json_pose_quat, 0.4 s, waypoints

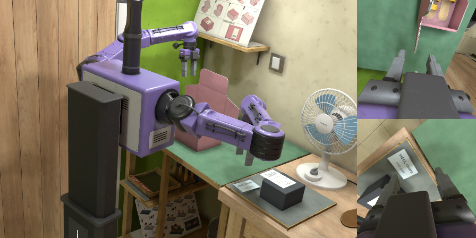R 366 -324 126, 1 2 -100, 54 84 2, 76. L 649 215 270, -5 -14 -99, -99 15 3, 47. Base. Camera -941 -1041 864, 72 58 -38, 66 -75 10
{"right": {"position": [0.366, -0.324, 0.126], "rotation": [0.003, 0.282, 0.959, 0.010], "gripper": 0.076}, "left": {"position": [0.649, 0.215, 0.270], "rotation": [0.063, 0.651, -0.755, 0.036], "gripper": 0.047}, "base": [0.000, 0.000, 0.000]}

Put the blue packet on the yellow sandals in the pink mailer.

{"right": {"position": [0.349, -0.359, 0.121], "rotation": [0.000, 0.133, 0.991, 0.000]}}
